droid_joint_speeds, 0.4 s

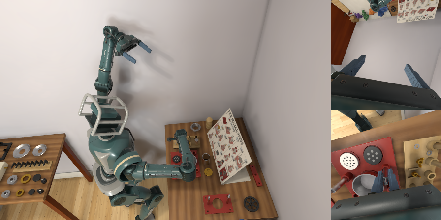R joints 93 42 -105 108 -92 77 -83, 430 -160 853, 0 0 -100, 51 86 0, 15. L joints 165 -12 128 24 113 106 155, 346 18 1596, 33 -86 -39, 91 40 -10, 110. Torso joints 342. Base. Camera -5 -880 2212, 30 61 -73, 84 -53 -10

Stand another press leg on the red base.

[0.00, 0.00, 0.00, 0.00, 0.00, 0.00, 0.00, 0.76, 0.00, 0.00, 0.00, -0.01, 0.00, 0.00, 0.00, 0.00, 0.000, 0.000, 0.000, 0.000]
